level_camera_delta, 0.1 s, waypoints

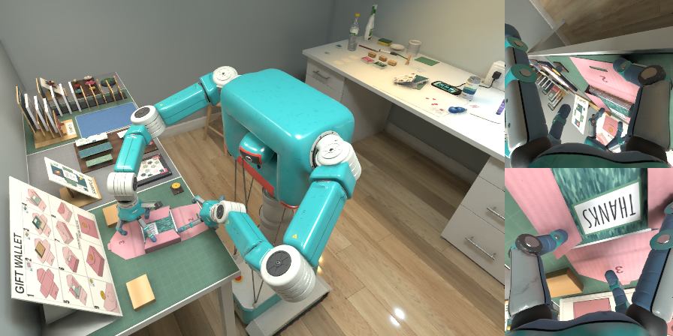R -394 848 682, -9 99 11, -65 3 -76, 71, tips 0 -42 123, 100 0 104, 0 42 124, -95 0 110. L -174 835 721, -53 64 56, 49 77 -41, 80, tips 0 47 123, 91 0 113, 0 -47 123, -96 0 109. Base. Camera 881, 0 66 75, 100 0 0

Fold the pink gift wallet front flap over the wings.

R500501500500501500501t500500501i503500495m500501500r499500499 L498493498500500501501t500503500i503500497m500500500r501500500 B500500500
